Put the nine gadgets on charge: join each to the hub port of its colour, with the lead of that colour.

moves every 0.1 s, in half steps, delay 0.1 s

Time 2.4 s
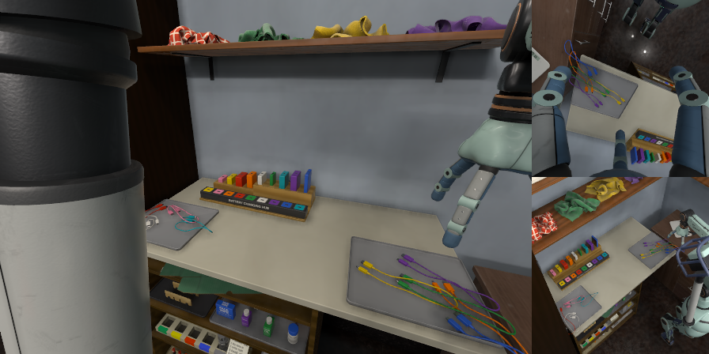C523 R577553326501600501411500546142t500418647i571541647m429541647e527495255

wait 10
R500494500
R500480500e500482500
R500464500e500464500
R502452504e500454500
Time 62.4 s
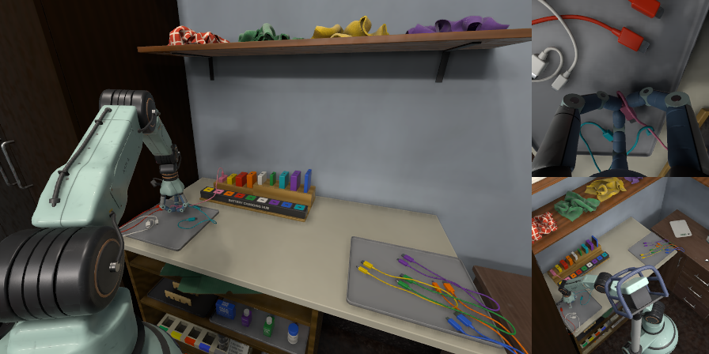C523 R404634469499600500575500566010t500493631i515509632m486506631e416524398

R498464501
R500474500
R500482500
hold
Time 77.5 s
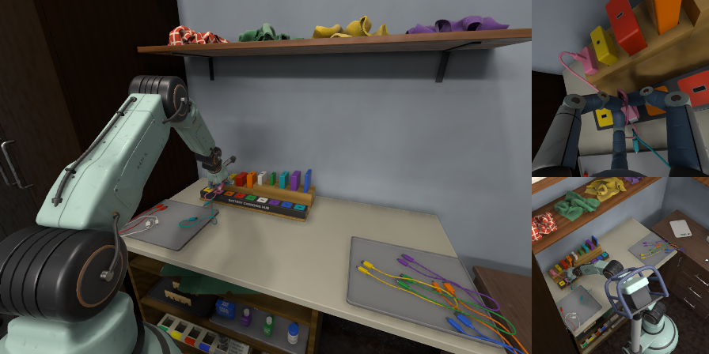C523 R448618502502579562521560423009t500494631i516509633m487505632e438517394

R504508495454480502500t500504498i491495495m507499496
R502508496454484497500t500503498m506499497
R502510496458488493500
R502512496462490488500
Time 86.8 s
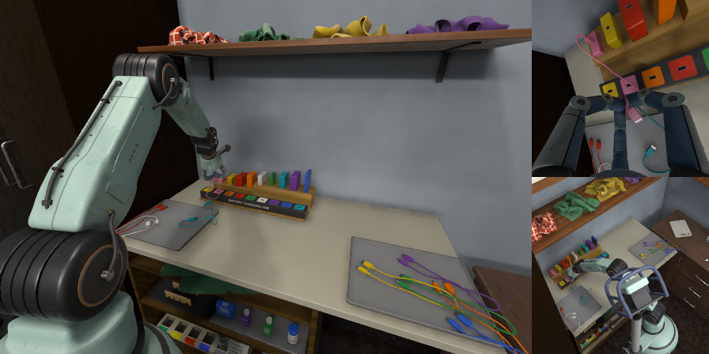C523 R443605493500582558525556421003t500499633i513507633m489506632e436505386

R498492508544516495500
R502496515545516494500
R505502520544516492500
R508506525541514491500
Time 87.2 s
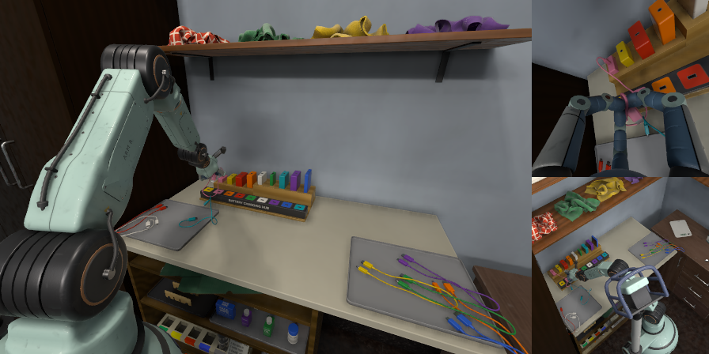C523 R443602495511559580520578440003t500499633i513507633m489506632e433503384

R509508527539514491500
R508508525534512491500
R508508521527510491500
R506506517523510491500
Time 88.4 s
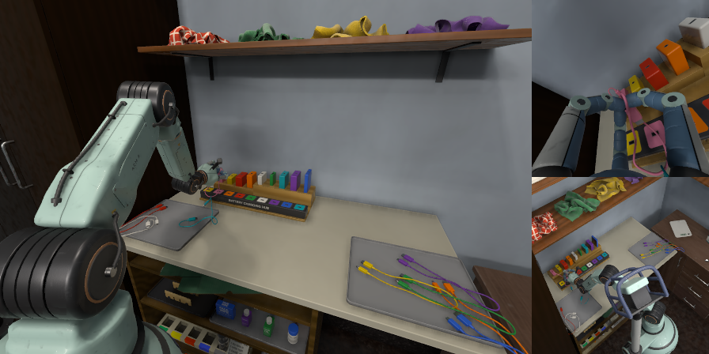C523 R446604504529519594523594473003t500499633i513507633m489506632e429520397

R499526503498504504500
R498530501498504504500
R498532501498504504500
R500524500497504502500
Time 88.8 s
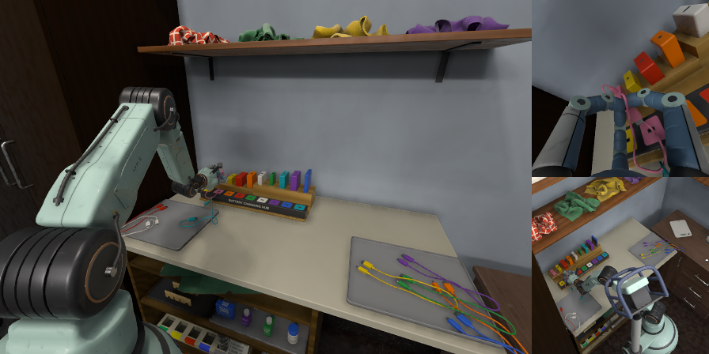C523 R446609504531522592520594471003t500499633i513507633m489506632e428523399

R500514500496502500500
R500506500
hold
hold
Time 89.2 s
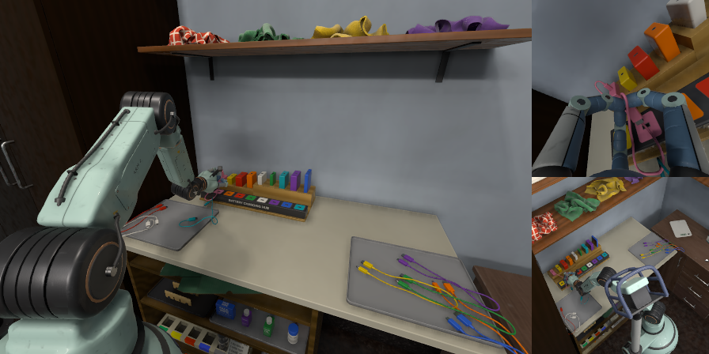C523 R446613504533524591518593469003t500499633i513507633m489506632e428525400

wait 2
R497500499
R493502497
R491502494
R490502492
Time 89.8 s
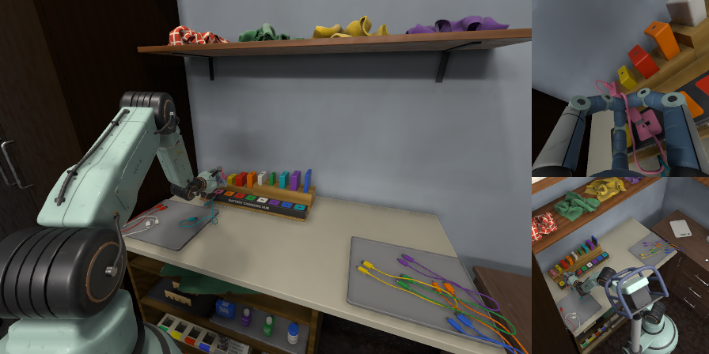C523 R445613504533524591518593469003t500499633i513507633m489506632e427525400

R491502494
R491502494
R493504497
R497508502
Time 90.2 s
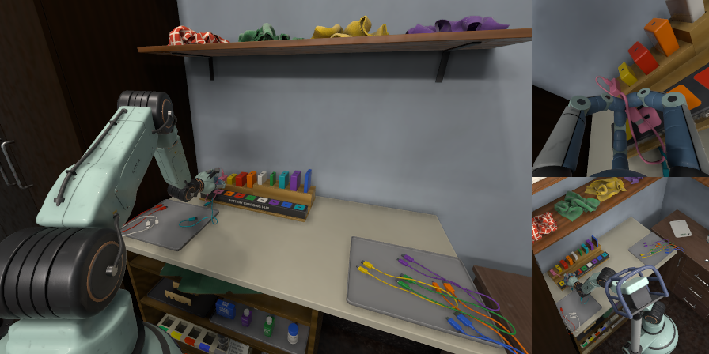C523 R443614502533524591518593469003t500499633i513507633m489506632e426525399

R497510507
R497508507
R499508505
R498508504
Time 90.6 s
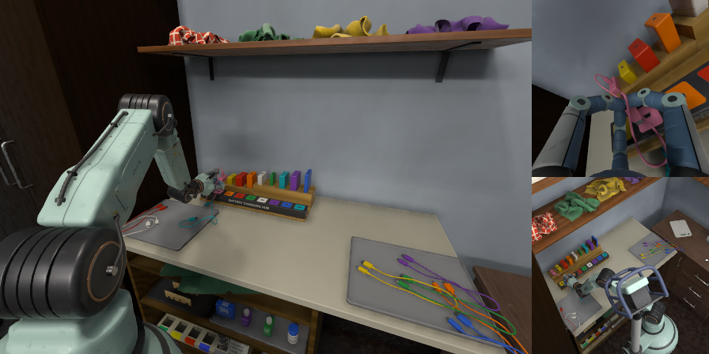C523 R442615503533524591518593469003t500499633i513507633m489506632e426527400

R498508504
R499506503
R500506504
R499506505
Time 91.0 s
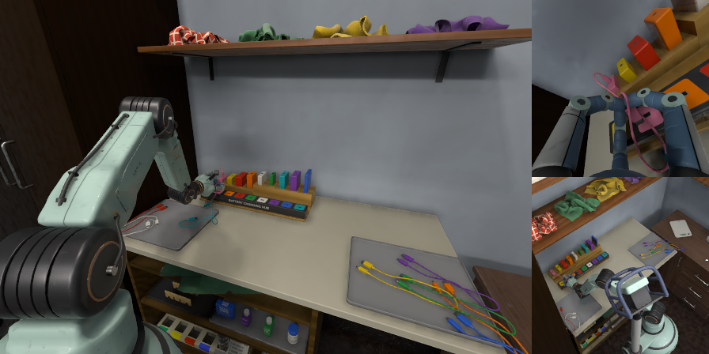C523 R442617504533524591518593469003t500499633i513507633m489506632e425528401

R498508504
R500500500
hold
R501500497
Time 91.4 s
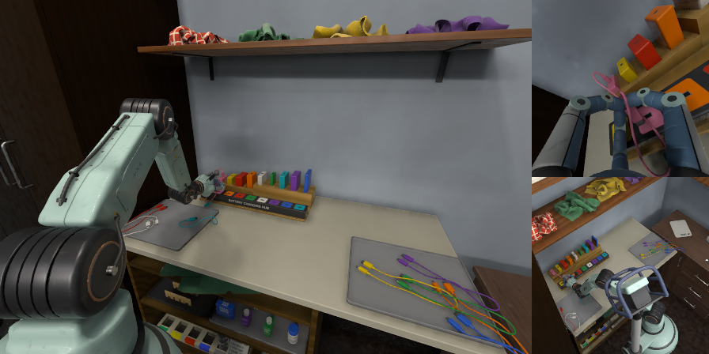C523 R442617505533524591518593469002t500499633i513506633m489506632e425529401

hold
hold
hold
hold
R502498499
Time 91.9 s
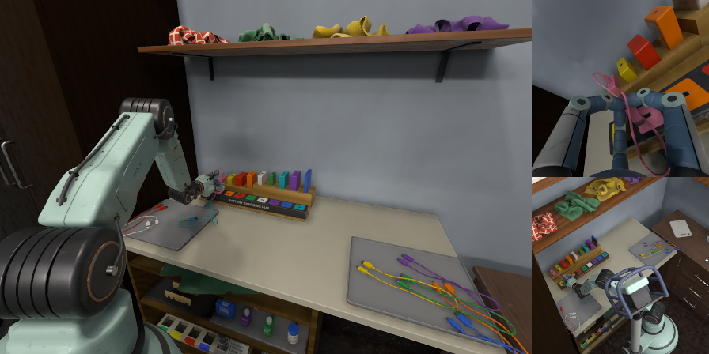C523 R442617505533524591518593469002t500499633i513506633m489506632e425529401

R509498499
R516498500
R521500499
R522500498
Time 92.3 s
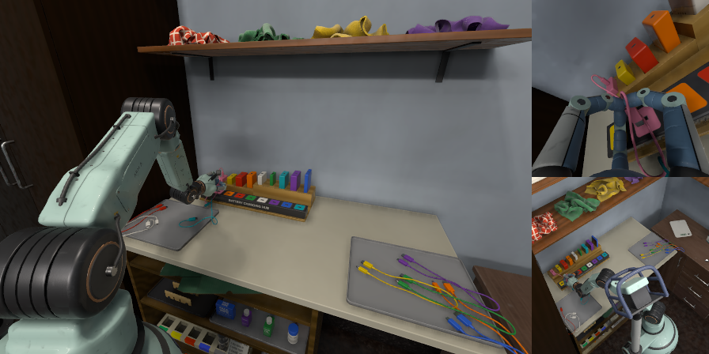C523 R444617504533524591518593469002t500499633i513507633m489506632e427529401

R523500500
R522498501
R514494501
R503488498
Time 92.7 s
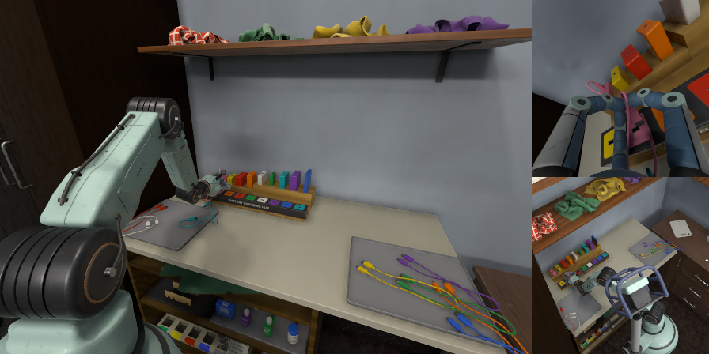C523 R449617504533524591518593469002t500499633i512507633m489506632e430529401

R493484500
R486484499
R483488499
R486492499
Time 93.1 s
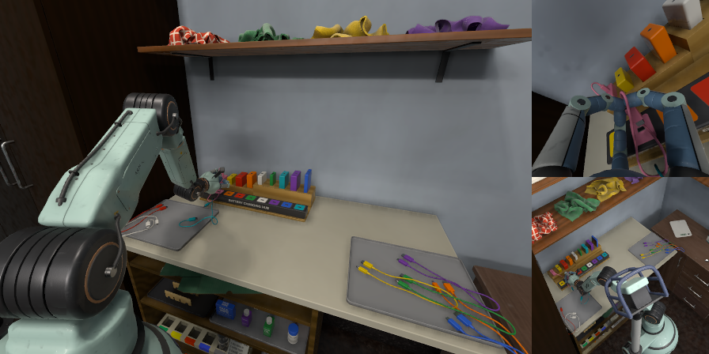C523 R447614504533524591518593469002t500499633i512507633m489506632e429526400

R493496500
hold
hold
R492512507
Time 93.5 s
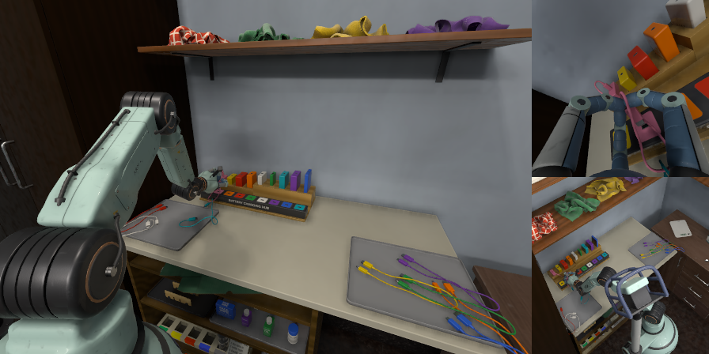C523 R446613504533524591518593469002t500499633i512507633m489506632e428525400

R487520513
R490518511
R497514502
R511506498
